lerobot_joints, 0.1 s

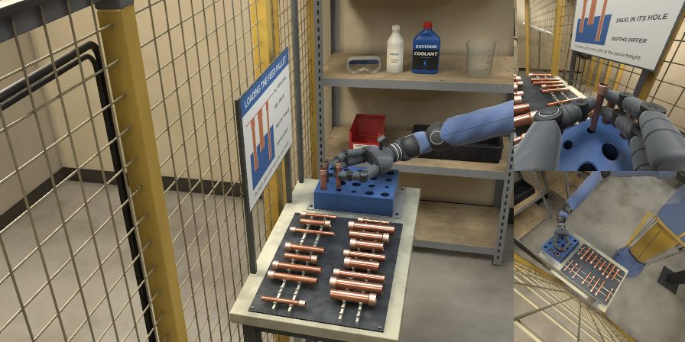R joints 37 62 -60 76 -3 48 137, 872 -431 124, 52 85 -7, 84 -51 18, 8, tips 0 -16 176, 15 18 177, -15 11 178. Torso joints 834. Base. Camera 140 1022 976, 52 -72 -46, -83 -55 -7
{"j1.pos": 37.1, "j2.pos": 61.6, "j3.pos": -60.3, "j4.pos": 76.1, "j5.pos": -3.4, "j6.pos": 48.4, "j7.pos": 137.3, "grip.pos": 5, "thumb_x.pos": 0.0, "thumb_y.pos": -15.8, "thumb_z.pos": 176.1, "index_x.pos": 15.2, "index_y.pos": 18.2, "index_z.pos": 177.3, "middle_x.pos": -15.2, "middle_y.pos": 11.0, "middle_z.pos": 178.0, "t1.pos": 833.8, "forward.pos": 0.0, "left.pos": 0.0, "turn_left.pos": 0.0}

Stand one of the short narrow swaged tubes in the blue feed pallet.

{"j1.pos": 37.1, "j2.pos": 61.4, "j3.pos": -60.4, "j4.pos": 75.8, "j5.pos": -3.8, "j6.pos": 48.4, "j7.pos": 137.4, "grip.pos": 0, "thumb_x.pos": 0.0, "thumb_y.pos": 1.7, "thumb_z.pos": 168.1, "index_x.pos": 15.2, "index_y.pos": 6.4, "index_z.pos": 172.7, "middle_x.pos": -15.2, "middle_y.pos": -4.9, "middle_z.pos": 171.0, "t1.pos": 833.8, "forward.pos": 0.0, "left.pos": 0.0, "turn_left.pos": 0.0}
